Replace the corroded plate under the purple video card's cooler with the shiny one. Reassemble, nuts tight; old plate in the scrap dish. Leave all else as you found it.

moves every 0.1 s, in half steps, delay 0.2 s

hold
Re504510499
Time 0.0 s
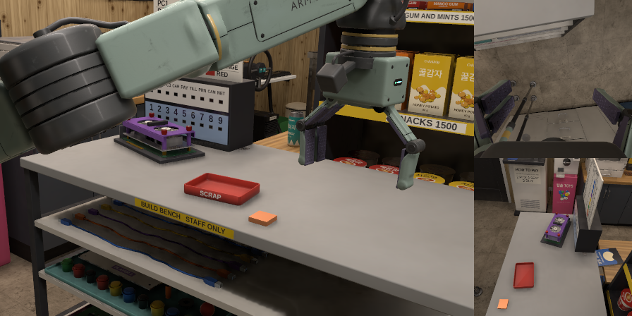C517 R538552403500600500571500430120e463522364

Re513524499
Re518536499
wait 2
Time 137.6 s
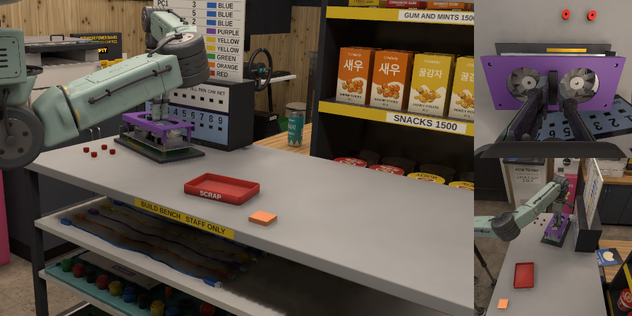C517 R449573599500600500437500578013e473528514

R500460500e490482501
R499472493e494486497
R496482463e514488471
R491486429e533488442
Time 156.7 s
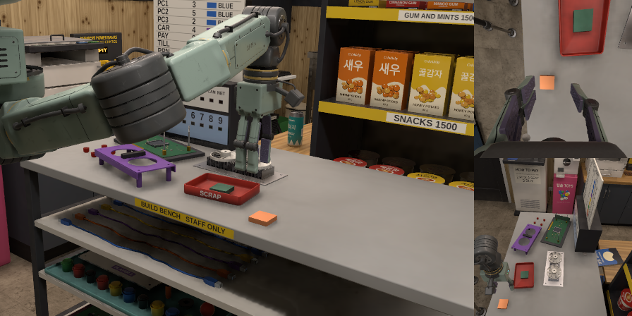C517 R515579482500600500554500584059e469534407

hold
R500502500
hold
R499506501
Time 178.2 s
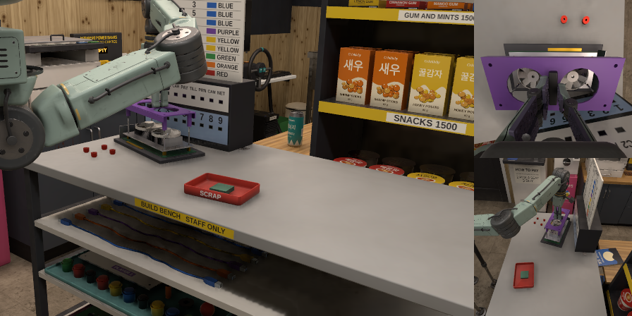C517 R449568599500600500437500578013e473529515

hold
hold
R500514500
R500530500
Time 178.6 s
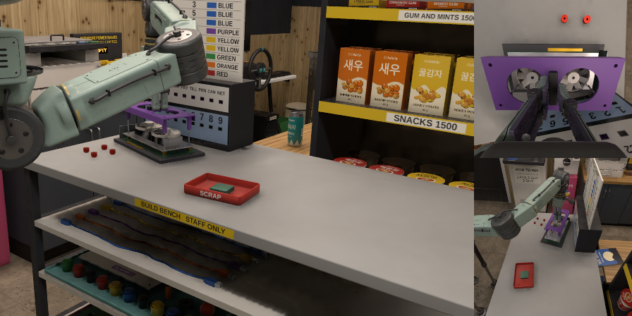C517 R449569599500600500437500578013e474529515

R500538500
R500536500e507512496
R500532500
R500524500
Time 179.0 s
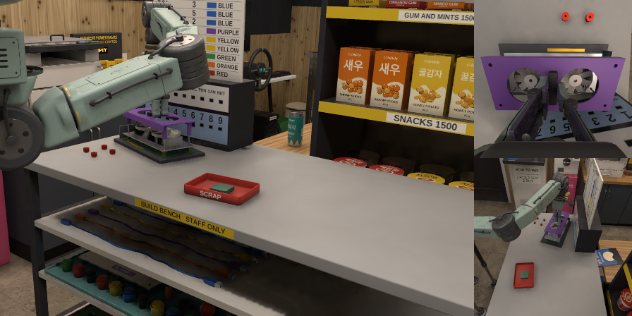C517 R449575599500600500438500578013e475533514

R499516501
R500508500500500500519
R500504500
hold
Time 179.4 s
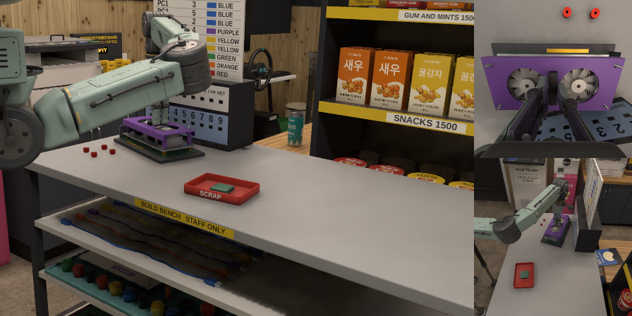C517 R449580599500600500437500578014e476535514

hold
hold
hold
hold
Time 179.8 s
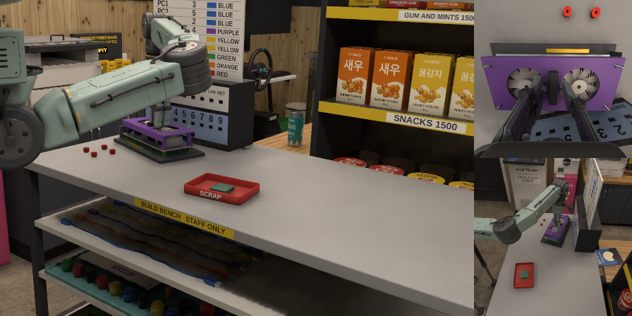C517 R449580599500600500437500578033e476535514

hold
R500474500
R493450496500498500497
R463454477500490500500e495472494
R428476458500482500500e502480487
R410492447500478500500e503488489
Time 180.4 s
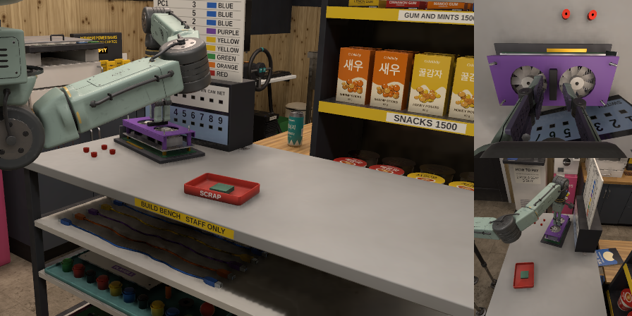C517 R448574598500600500437500577030e475531514

R407498444500478500500e502492493
R403500443499476501500e499494499
R406504443499476501500e494496505
R414526449499474501500e495508510
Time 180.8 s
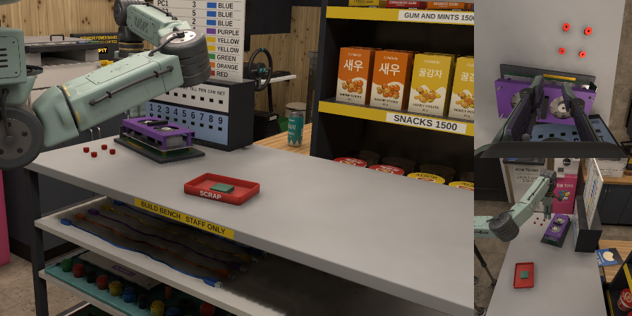C517 R429572587501600501425500566030e475529512

R426552456499474501500e498522515
R453580473499474501500e505540514
R479592489499476501500e510548510
R494564497499486501500
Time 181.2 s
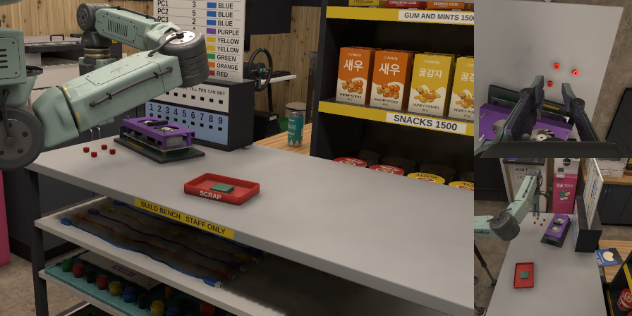C517 R412579577501600500414500551030e475533514

R499524499
hold
hold
R501518501
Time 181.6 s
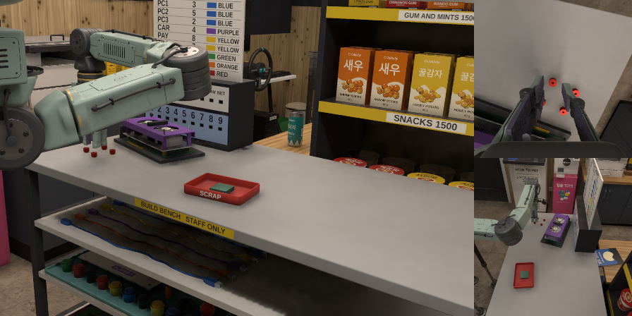C517 R410590577500600500410500543030e476537515

R500534500
R500536500
R500526500500498500479
R500516500
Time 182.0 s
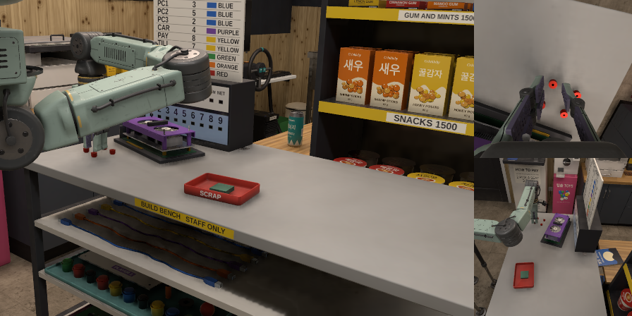C517 R410595577500600500410500543030e477540515

R500508500
R500502500
hold
hold
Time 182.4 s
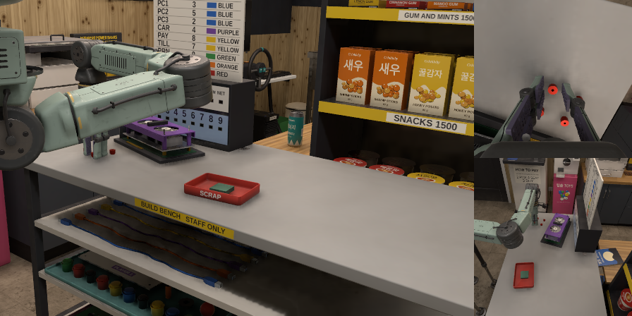C517 R410597577500600500409500542030e477542516

hold
hold
hold
R500454500500492500500e494476500
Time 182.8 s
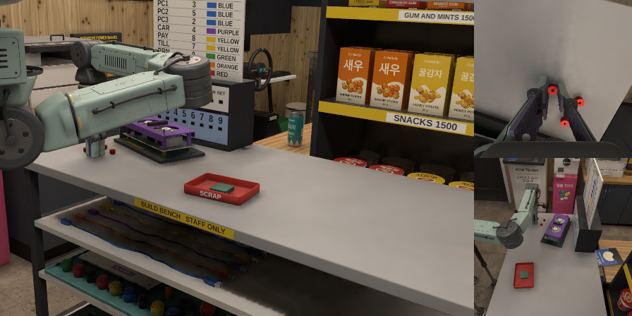C517 R410597577500600500409500542014e477542516

R500408500500482500500e492458497
R504388499500476500500e489450494
R517394498500472500500e493458490
R550418497500472500500e509476475
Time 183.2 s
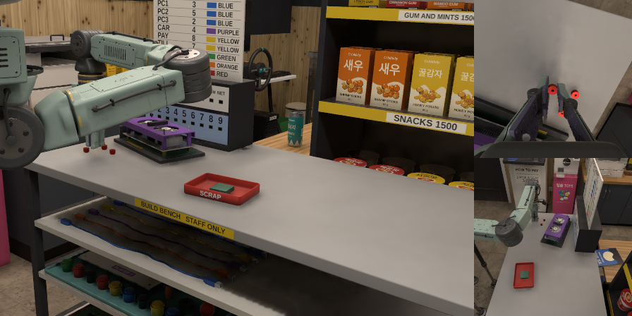C517 R411582577500600500405500532013e475535515

R581444496500470500500e524496461
R602476495500474500500e530494444
R608494495499476499500e529486437
R611498495499476499500e527498444
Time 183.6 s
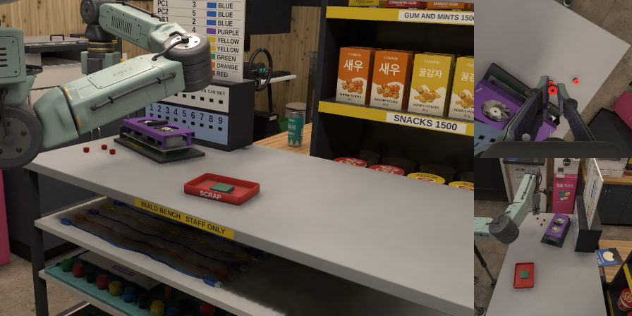C517 R423570576499600501401499514013e480532507

R612500494500476500500e527514450
R609508494501476499500e527524453
R598512493500478497500e521522464
R560508496500486497500
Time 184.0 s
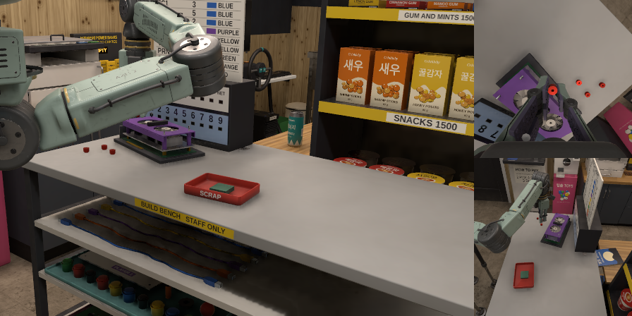C517 R446569575499600500400499497013e485534495

R520504501
hold
R497500500
R500502500500498500500
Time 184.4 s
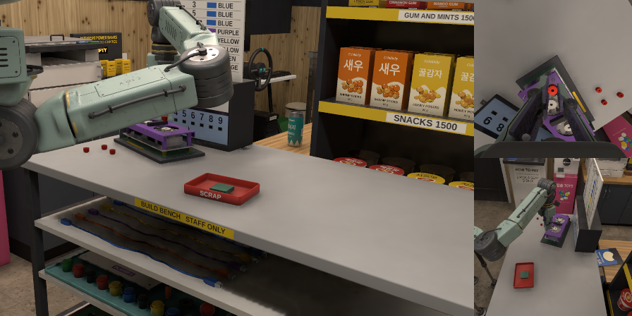C517 R457571574500600500401500488013e487535493

R500514500500488500500
R497528500500482500500
R497528500500486500500
R500516500
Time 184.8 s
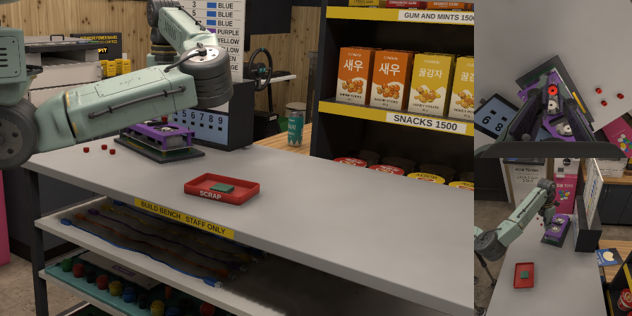C517 R457574574500600500402500481013e488538493

R500510500
R500512500
R500512500
R500510500
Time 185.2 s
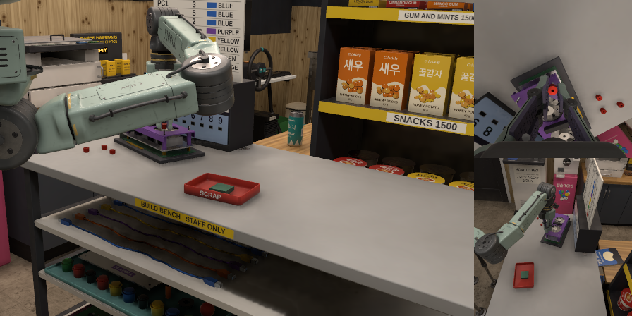C517 R456577574500600500402500479013e488540493

R500510500
R500508500e500498497
R500506500
hold
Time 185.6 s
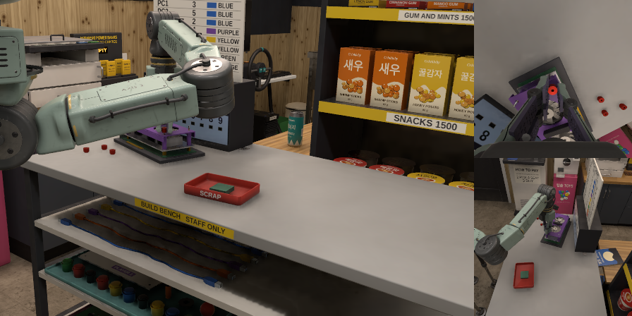C517 R457579574500600500402500479013e488541492

hold
R500502500500550500500
R501502501500600500500e497480494
R501502501499620501500e495470494
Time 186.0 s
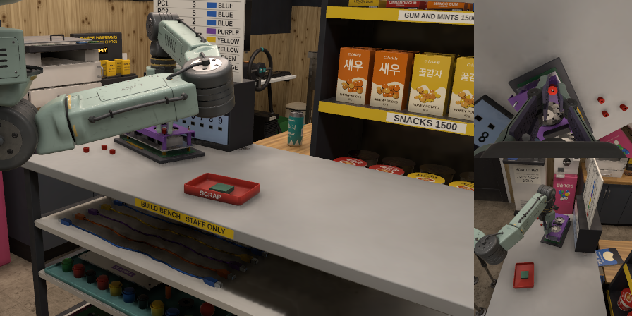C517 R457579574500600500402500482013e488540492

R501502501500620500500
R501502501500622500500e495472491
R501502501500622500500e493466490
R501502501500622500500
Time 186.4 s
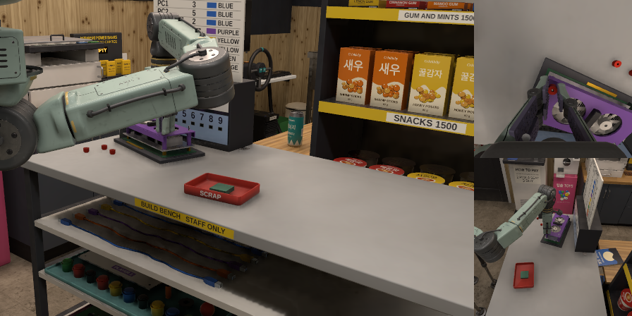C517 R457579574500600500423500564013e487534491

R501502501500622500500e492468491
R500502500500622500500
R500502500500624500500e496486496
R500502500500622500500
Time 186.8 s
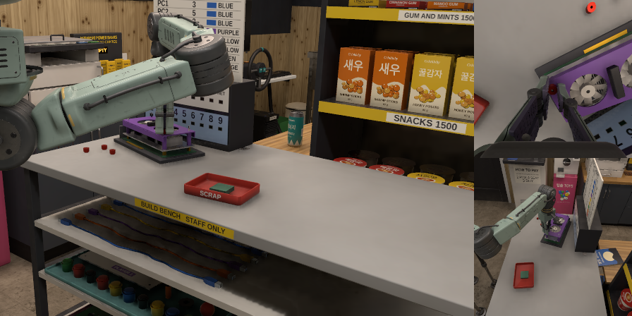C517 R457579574500600500514500599013e485527489

R500502500500620500500e500500500
R500502500500622500500e501504501
R500502500499624501500
R500502500500620500500e501504501
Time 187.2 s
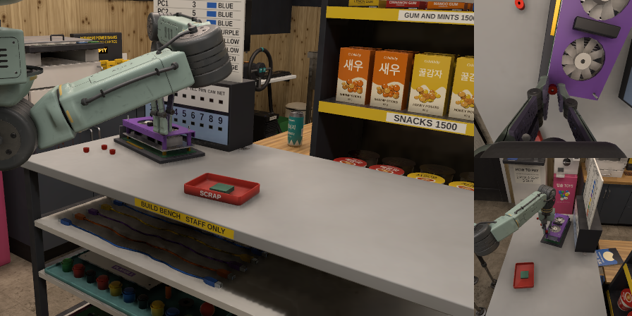C517 R457579574500600500580500560013e485527489

R500502500500620500500
R500502500501622501500e503506500
R500502500501624501500
R500502500500624500500e501504499
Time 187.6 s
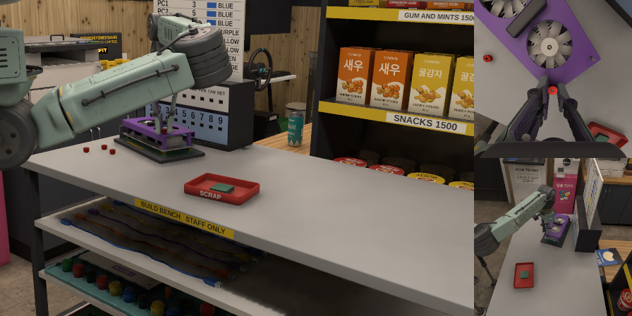C517 R457579574500600500597500476013e485526489

R500502500500620500500
R500502500500622500500e500502500
R500502500500620500500e503506500
R500502500501624501500
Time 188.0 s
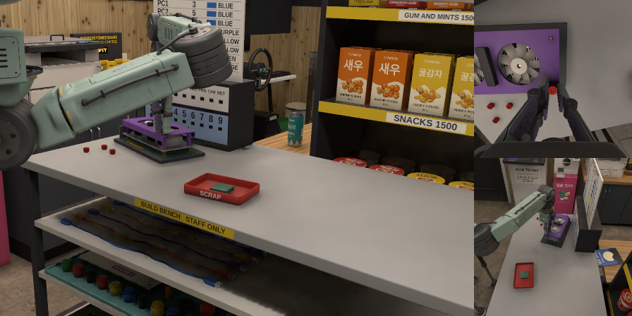C517 R457579574500600500541500409013e485526488

R499502501501620501500e501502499
R499502501500622500500
R499500501500614500510
R500500500500570500509
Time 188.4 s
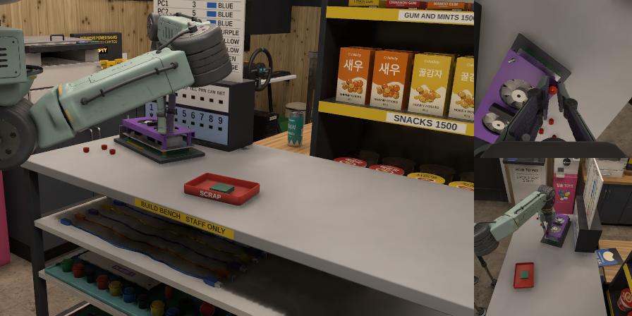C517 R457579574500600500444500417013e485526488

R500500500500528500500
hold
R500500500500492500500
R500500500500450500500
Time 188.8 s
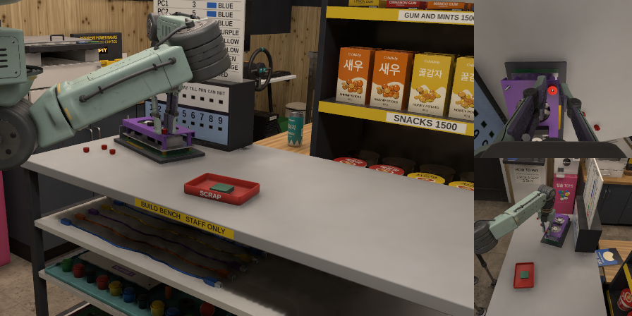C517 R456579574500600500421500439022e484524488

R500500500500404500500e510528505
R501500501500382500500
R501500501500378500500e510532507
R500500500500378500500
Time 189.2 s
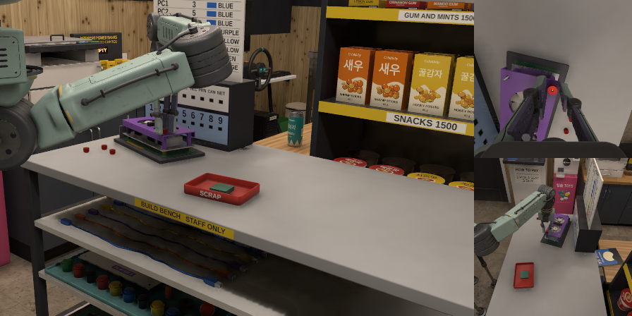C517 R457579574500600500466500406022e486529489

R500500500500378500500e507530507
R500502500500380500500
R501500501501376499500e504524507
R500500500501378499500e499496501
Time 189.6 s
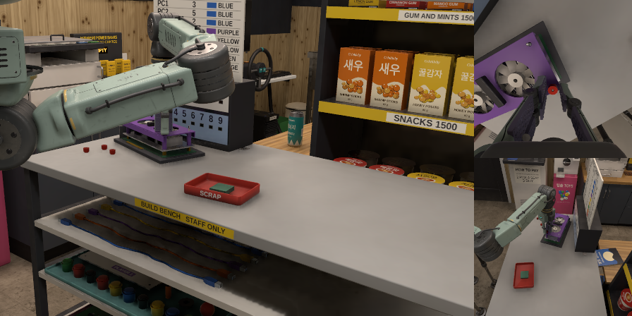C517 R457579574500600500553500415022e488536491

R501500499499378499500e499494501
R500500500499380499500e500506506
R500500503500376500500e499496501
R500500500500378500500e499494499
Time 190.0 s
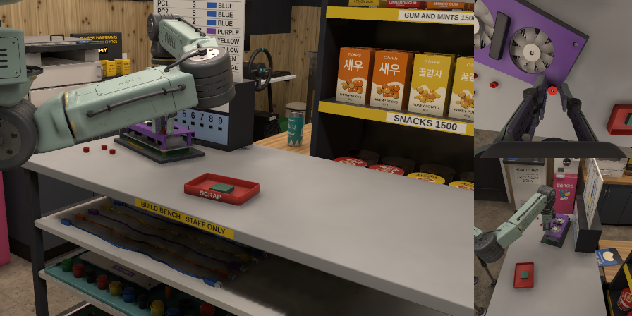C517 R457579574500600500599500489022e488537491

R500498500500376500500e500500500
R500500500500378500500e499494499
R500500500501378499500
R500500500501378499500e503512503
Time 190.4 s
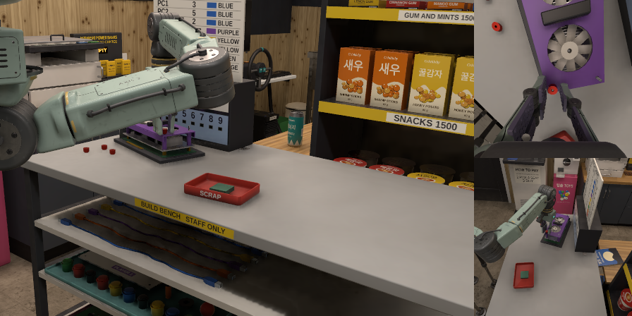C517 R457579574500600500578500562022e487536491

R499500501500380500500e499494499
R499500501500380500500e499494499
R500500500500378500500e501504499
R500500500500378500500e500496497
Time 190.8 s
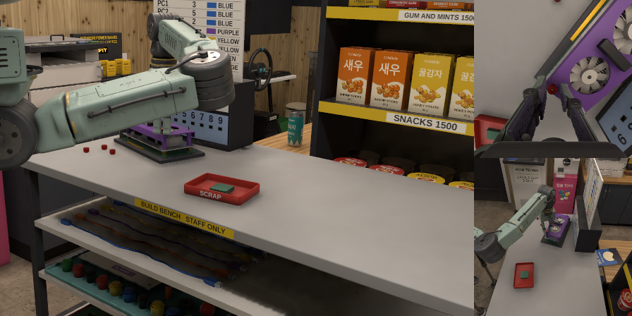C517 R457579574500600500501500600022e487536491

R500500500500380500500e500500500
R499500499500376500500e500500500
R499500499500388500486e500494494
R500500500500428500500
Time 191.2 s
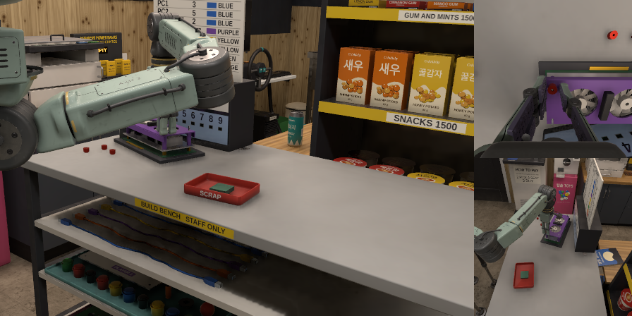C517 R457579574500600500415500553022e488536491

R500500500500472500500
R500500500
hold
hold
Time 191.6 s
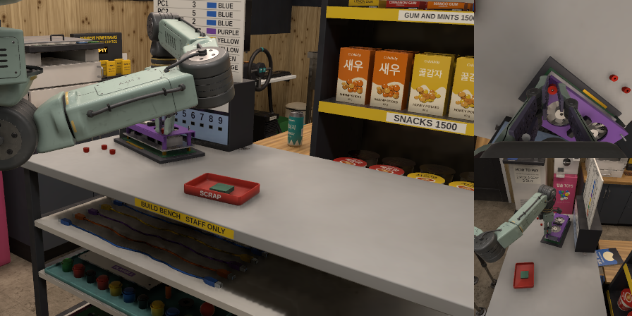C517 R457579574500600500403500523014e487536491

R500500500500550500500e497482494
R500500500500600500500
R500500500500620500500e492466491
R500500500500622500500
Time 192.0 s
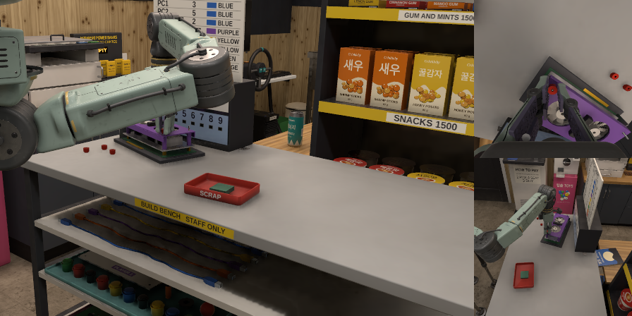C517 R457579574500600500417500555014e487533490

R500500500500622500500e489464494
R500500500500622500500
R500500500500622500500e497492500
R500500500499624501500
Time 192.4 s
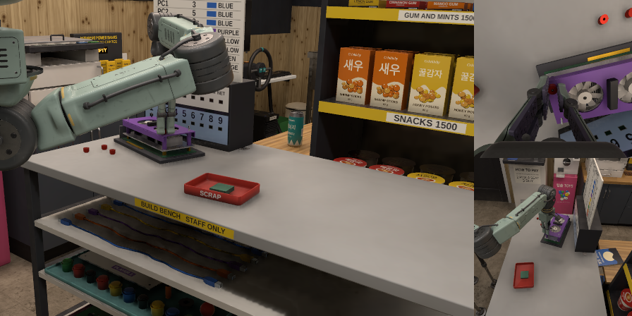C517 R457579574500600500480500598014e485526489

R500500500499622501500e501504501
R500500500500624500500
R500500500500622500500e501504501
R500500500500622500500
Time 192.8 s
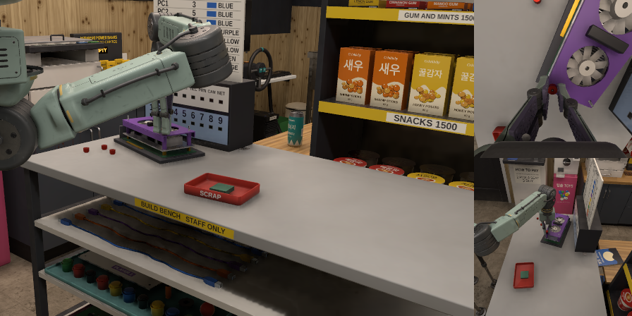C517 R457579574500600500572500569014e485526488

R500500500500622500500e500500500
R500500500500622500500e500502500
R500500500500622500500e501506501
R500500500500624500500e501506501
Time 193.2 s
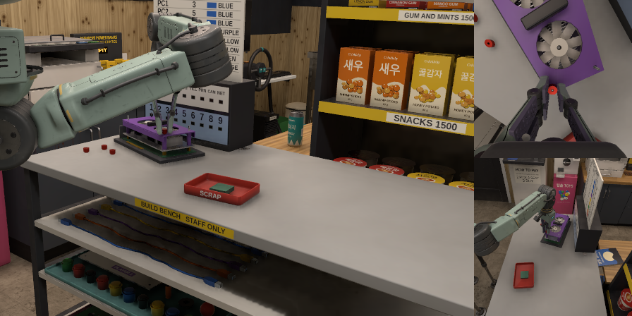C517 R457579574500600500600500497014e485526489

R500500500501622501500
R500500500501624501500e501502499
R499500501500622500500
R499500501500620500500e501504501
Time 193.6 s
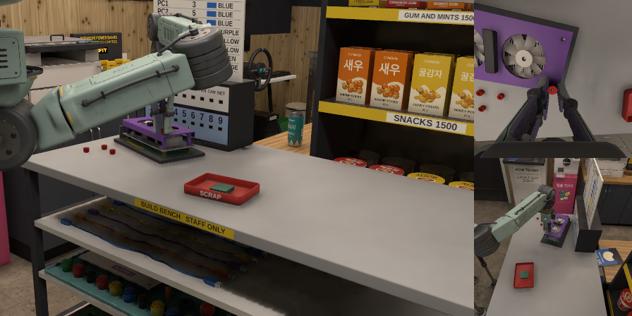C517 R457579574500600500550500413014e485527488

R500500500500624500500
R500500500500622500500
R500500500500620500500e497492500
R500500500500612500510
